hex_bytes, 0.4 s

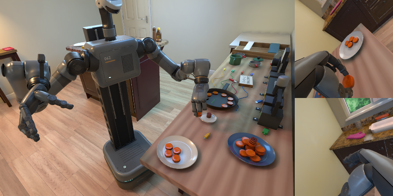R -299 284 359, 79 46 -40, -49 9 -87, 96, tips 17 -13 122, 29 106 123, 6 107 125, -18 107 121. L 220 488 608, 19 97 -13, 42 4 91, 16, tips 17 -23 124, 25 -67 125, 6 -44 68, -13 -41 61. Camera 576, -4 54 84, 100 7 0

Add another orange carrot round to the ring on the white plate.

8008008008008008000008008008008008008008008008008008008008B35FC7E38DC818B68FE07FD7ED80080080080080080080C800800800
